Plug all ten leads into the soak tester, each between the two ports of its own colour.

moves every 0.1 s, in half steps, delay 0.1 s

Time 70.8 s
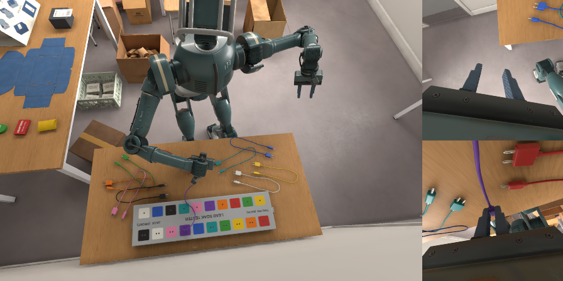C565 R499752336508587548401500517011e425709335 L620700396525593471407531520042e626682476

R506468462465500508500
R505472458465502508500
R507476456463502508500
R508480453463502508500
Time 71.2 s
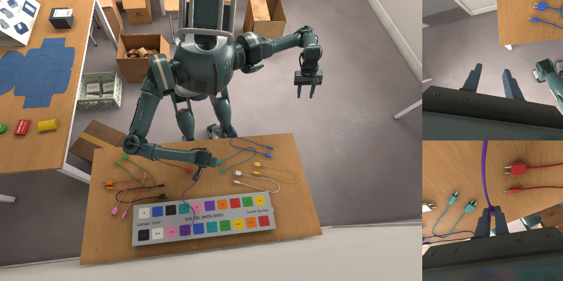C565 R500744328502597524402498518011e427703332 L619700396525593471407531520042e626682476

R506482454465502508500
R506484454465502508500e514470489
R508486453463500508500e516464488
R508486451463500508500e516470490
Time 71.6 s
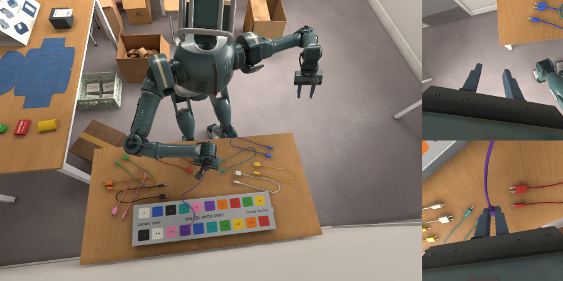C565 R502741319497600500402497520011e430697329 L619699396525593471407531520042e626682476

R506488452465502508500e517478492
R506488452465502508500
R508486451463502508500
R506488452462502506500
